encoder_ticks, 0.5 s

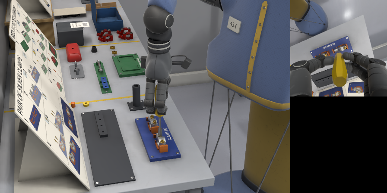R joints 121 15 -104 118 -70 24 155, 578 79 135, -1 1 -100, 77 64 0, 18, tips 0 -22 158, 15 19 160, -15 19 160. Torso joints 516. Base. Camera 1287 977 813, -52 -70 -49, -80 60 -2
3426,2216,870,3394,1248,2322,3807,18,0,-22,158,15,19,160,-15,19,160,516,0,0,2048

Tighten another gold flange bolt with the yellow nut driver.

3419,2216,879,3393,1236,2320,3910,4,0,-17,156,15,15,158,-15,15,159,516,0,0,2048
